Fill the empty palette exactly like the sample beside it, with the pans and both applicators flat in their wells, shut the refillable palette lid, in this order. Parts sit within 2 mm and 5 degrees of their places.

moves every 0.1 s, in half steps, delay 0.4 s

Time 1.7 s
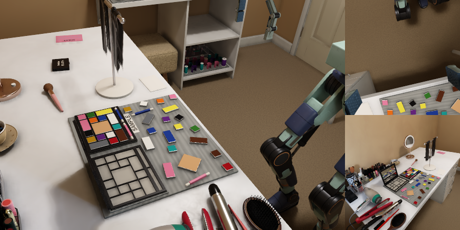C537 R571607504500600500544500410138e648497499

hold
B504500500
B513499499
B526498498
B539496498
B549496498
B555495497
B560495496
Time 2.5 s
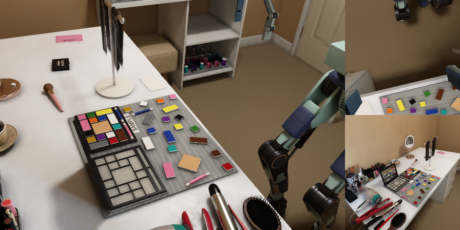C537 R566607502500600500544500410138e643496497

B562494496
B561495497
B556495497
B548496497
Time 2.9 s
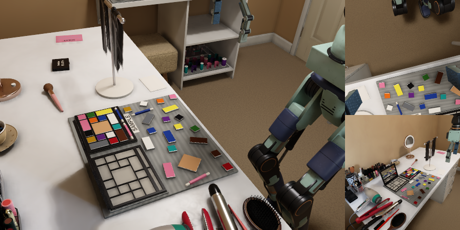C537 R544607495500600500543500410138e621496489

B539497498
B528498499
B515498499
hold
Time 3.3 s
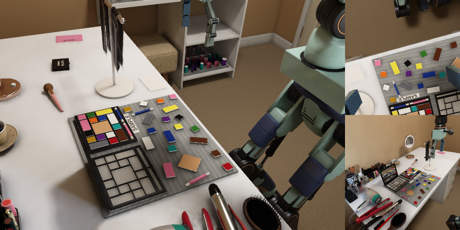C537 R520607487500600500542500409138e597497480

hold
hold
hold
hold
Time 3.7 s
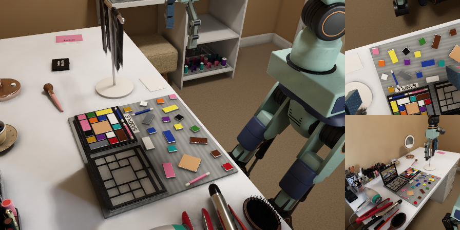C537 R512607484501600500542500409138e589497478

hold
R510498490
R520494479500498502500
R534490467499496504500
R544488457497496504500
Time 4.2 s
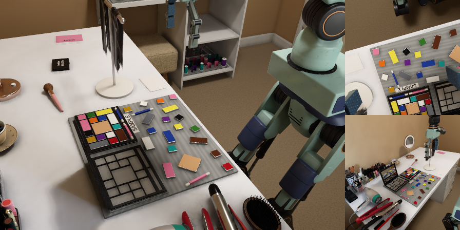C537 R513607485500600500542500409138e590497478

R554484445497496504500
R562482438500496502500
R557484443500496502500
R545488453498496502500
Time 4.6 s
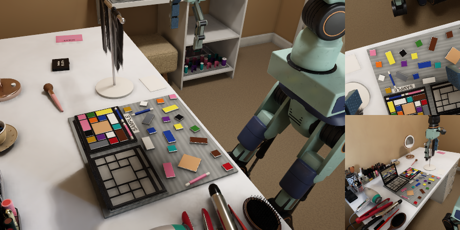C537 R518606479498600499544500410138e599495478

R532492467
R520496479498498500500
R510498490
hold
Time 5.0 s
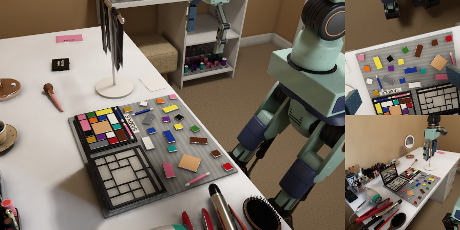C537 R530602466495600499546501411138e612493479

hold
hold
R498514489500498498460
R494528475500498498460
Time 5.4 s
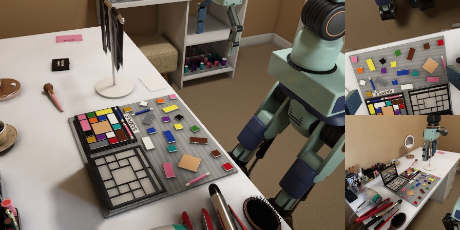C537 R534601463495600498547501412138e615493479

R491546458500498498460
R492560444500496500460
R491574434500496500460
R489582425500496498460
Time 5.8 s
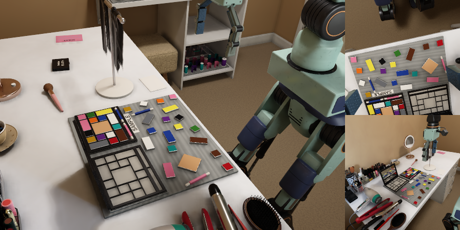C537 R534603461496600498548500412136e612493478

R487584423500496498460
R487586421500496500460
R489586421500496500460
R489586421500496500471
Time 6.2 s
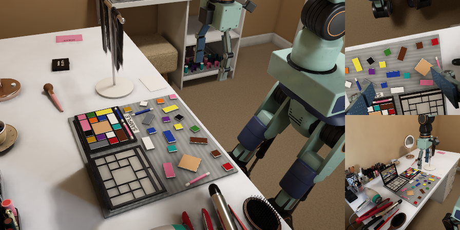C537 R532617448497600499550500413085e597495472

R487586423498496500500
R487588423498496500500
R486590427500496500500
R490590431
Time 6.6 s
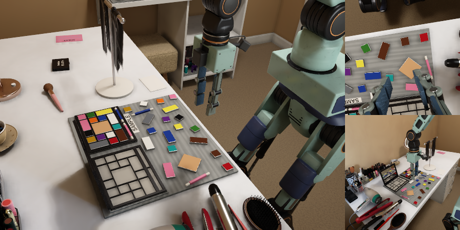C537 R529636431499600500553500415027e578503460

R492580454498498500500
R496566477498496500500
R497544491
R498528498
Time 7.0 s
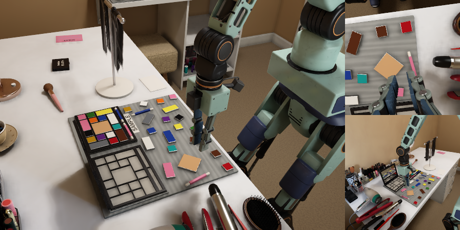C537 R526656415500600501555500417019e564516445

R500514502
R500504502500500500500
hold
hold
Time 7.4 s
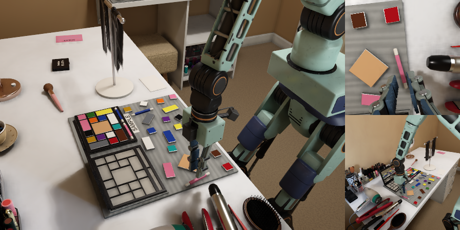C537 R526669410501600500557500418019e558524439

R500512500
R502524502502500500500
R502526502
R500518500
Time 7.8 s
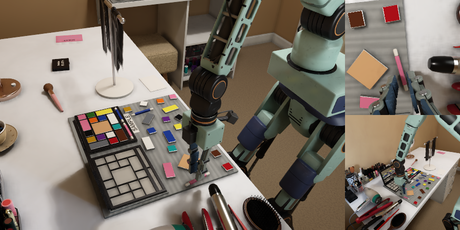C537 R526670410501600500557500418019e558524439

R500512500
R500508500
R500504500
hold
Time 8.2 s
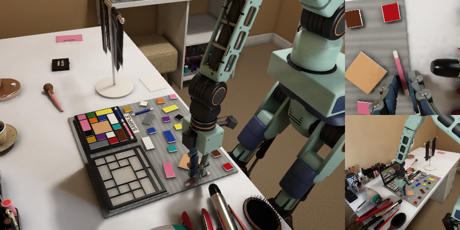C537 R526675410501600501557500418019e556528437

hold
hold
R500502500
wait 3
R500500500500500500488
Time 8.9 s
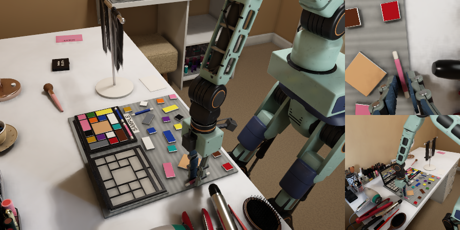C537 R526676410501600501557500418019e556528437

hold
hold
hold
R500492500
R500480500
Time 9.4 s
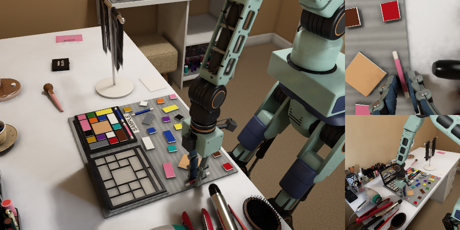C537 R526676410501600501557500418014e556529437

R496472501500492500500
R490470500500476500500
R478474498500460500500
R462478497500444498500
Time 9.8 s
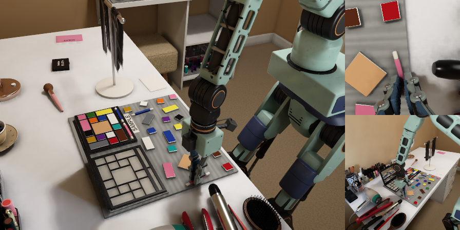C537 R526675410501600501557500418007e557527437

R452486498500436498500
R448494497500436500500
R448498497500436500500
R446500497500436500500
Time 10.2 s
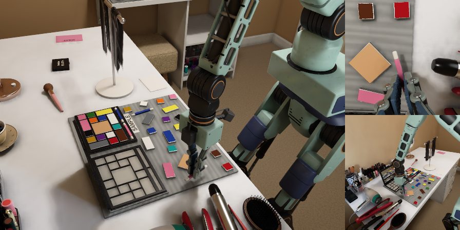C537 R522669410500600501574500433007e555525443

R446502497498436500500
R448504497498436500500
R452506498500440500500
R462510497500444500500
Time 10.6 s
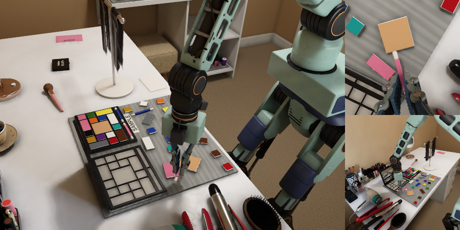C537 R511667409501600502597500476007e547530449

R476512498500456500500
R490510500500472500500
R498508500500484502500
hold
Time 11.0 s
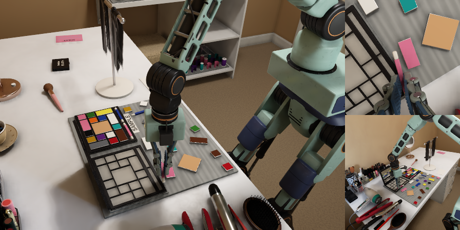C537 R500669409501600501597499523007e540537454

hold
R500498500500500500500
R500500500
hold
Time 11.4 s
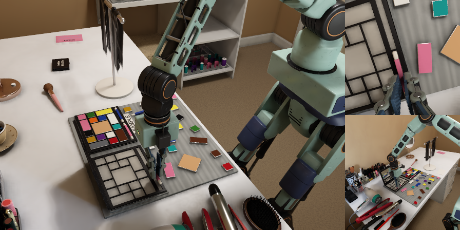C537 R498671409500600501591499542007e539539454

R500506498
R503514496498498500500
R503516496
R502514498
R500512498500500502500
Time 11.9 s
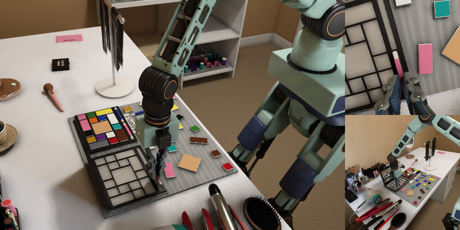C537 R498671408500600501591499542007e539540454

R500508500
R500504500
R500502500
hold
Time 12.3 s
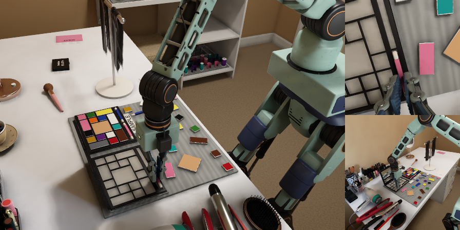C537 R498674408500600501590499543007e538541454

hold
R500498500500500500506
hold
R500496500
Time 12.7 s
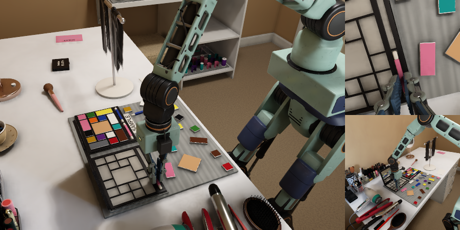C537 R498675408500600500590500543007e538542453

R500494500
R500484502
R499474506500502500500
R495470528500514500500
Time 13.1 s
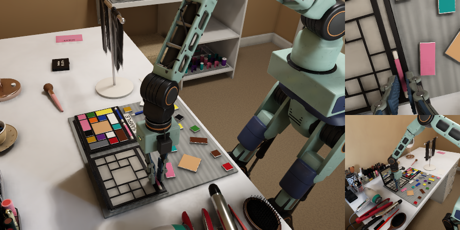C537 R498674408500600500590500543014e538541453

R489474553500530500500
R481482584500544500500
R478490604500554498500
R476498616500558498500
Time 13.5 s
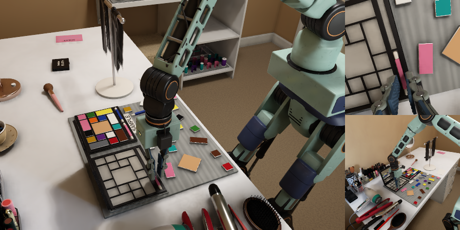C537 R498670410500600501592500539014e540537456

R476502614500558500500
R476502614500556500500
R476502614500556500500
R474502613500556500500
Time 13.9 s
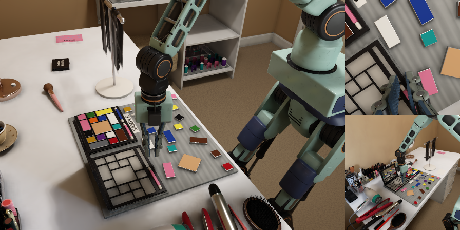C537 R493667432500600501600500501014e541532466

R474502613502558500500
R476502612502558500500
R477504608500556500500
R480504592500550500500
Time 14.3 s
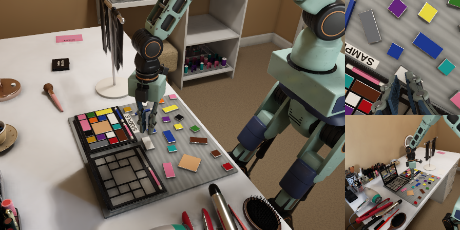C537 R488668457500600500591500458014e541530477

R486506571500544500500
R492510545502532500500
R493510527502520500500
R496506510502510500500
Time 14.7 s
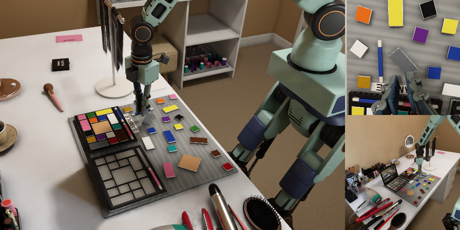C537 R483668480501600500565500424014e540532486

R500502502
hold
hold
R500514500
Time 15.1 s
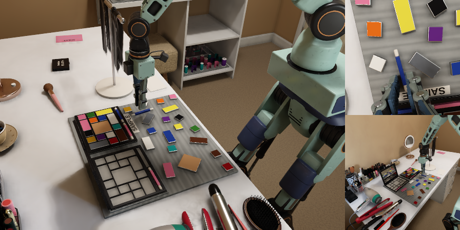C537 R481670487501600500551500414014e539534487

R500526498500498500500
R500528498
R500520498
R500512500
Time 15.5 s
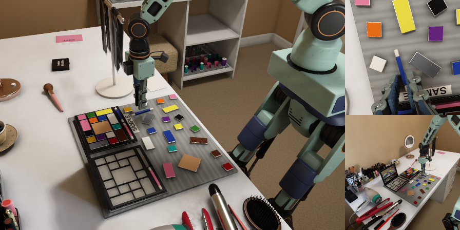C537 R482671487500600501551500414014e538535487

R500508500
hold
hold
hold
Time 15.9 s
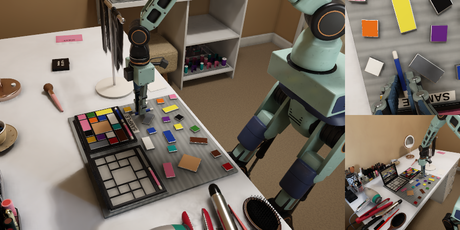C537 R482676486501600501552500414014e536538487

hold
R500500500500500500494
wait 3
R500498500
R500486500
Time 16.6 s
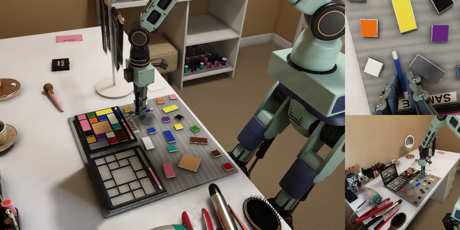C537 R482676486501600501552500414011e536538487

R500474498500498500500
R503468480500482500500
R505468458500464500500
R506474428500450500500
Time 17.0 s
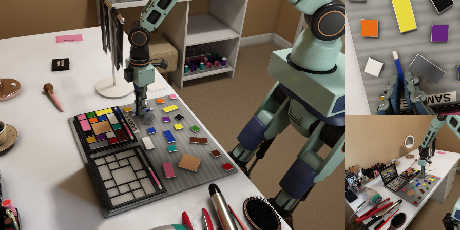C537 R482675486501600501552500414008e537537487

R510486408500438498500
R512494397500432498500
R512498398500434500500
R512500398498434500500
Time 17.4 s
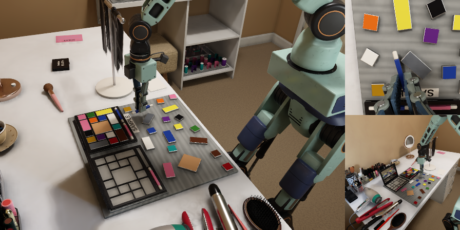C537 R483669478500600501571500429008e540532484

R512502398498434500500
R512502398500434500500
R511504402500434500500
R510508417498440500500
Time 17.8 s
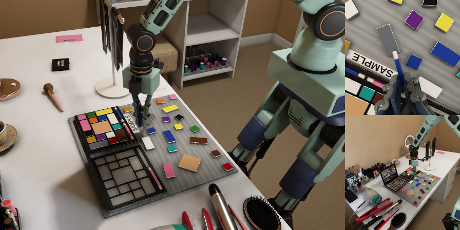C537 R485668455500600501596500474008e539532477

R507510438498450500500
R505510462498462500500
R501512482500476502500
R501508494500488502500
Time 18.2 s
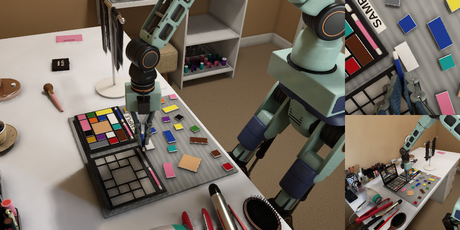C537 R488669434500600501597500523008e538536469

hold
R500500500
hold
hold
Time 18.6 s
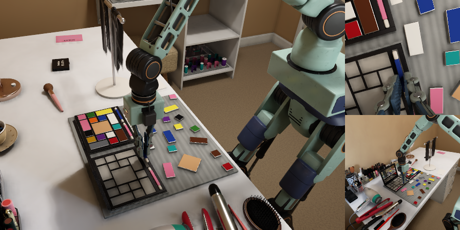C537 R488671429500600501590500543008e536538467

R500508502
R500516502
R500518500
R498512500
R500508500
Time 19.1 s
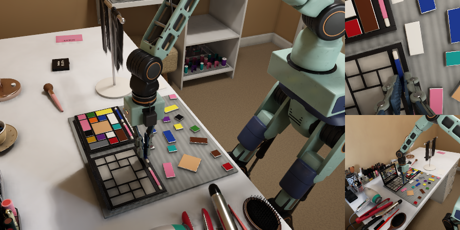C537 R488671429499600500590500543008e536539467

R500506500
hold
hold
hold
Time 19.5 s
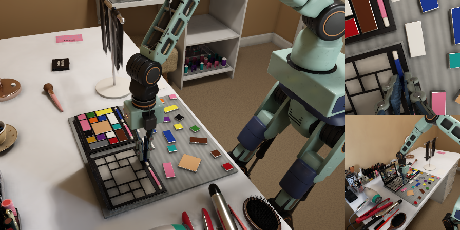C537 R488674429500600500591500542008e535541467

R500500500500500500530
R500498500
R500496500
R502494500
R502484500e502494513
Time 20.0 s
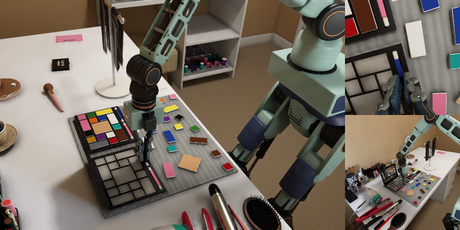C537 R488675429500600500591500543008e535541467

R499474504500502500500e505486515
R499470526500512500500
R500474549500522500500
R501482577500532498500
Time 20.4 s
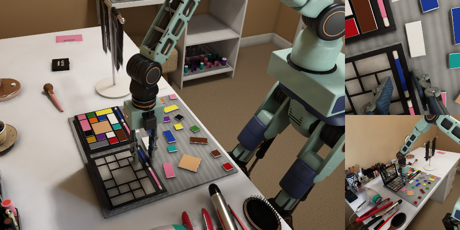C537 R488674429500600500590500543038e535540468

R502490594498538498500
R503498602500540500500
R502500606500542500500
R502502604500542500500
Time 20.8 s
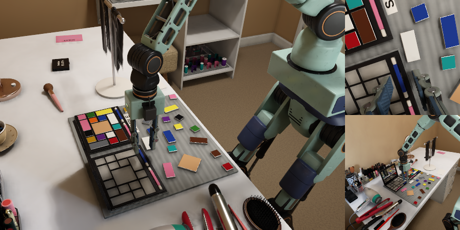C537 R488668436499600500595501531038e538534474

R503504602500542498500
R502506584500538498500
R501506563502532500500
R501508541502522500500
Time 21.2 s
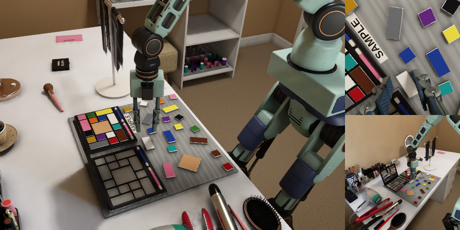C537 R489667459500600500600500501038e541530484

R500508522500514500500
R500506510500508500500
R500502502
hold
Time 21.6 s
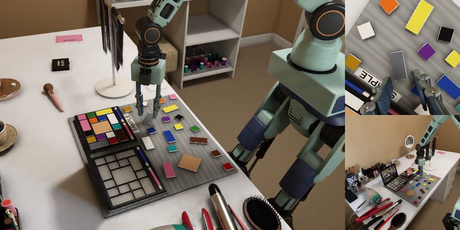C537 R489668476500600500597500474038e542530490

hold
R500514498
R500526498502498500500
R500528500
